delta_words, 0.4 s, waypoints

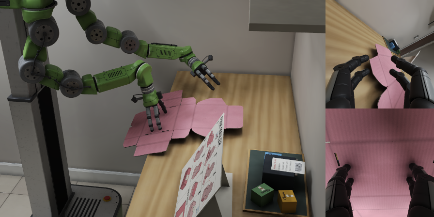R -48 1057 1819, 27 96 -5, 17 0 99, 126, tips 19 -75 146, 18 75 146, -18 75 146, -18 -75 146. L 214 969 2015, 49 27 -83, -43 -75 -50, 49, tips 18 33 147, 18 -33 147, -18 -33 147, -18 33 147. Base. Camera 1931, -1 48 88, 100 3 0

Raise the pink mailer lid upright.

R left 3 down 11 tipright 6 close 7t499508503i500494503m500498502r500506502 L left 9 down 5 near 54 tipaway 0 open 1t500500500i500500500m500500500r500500500 B500500500
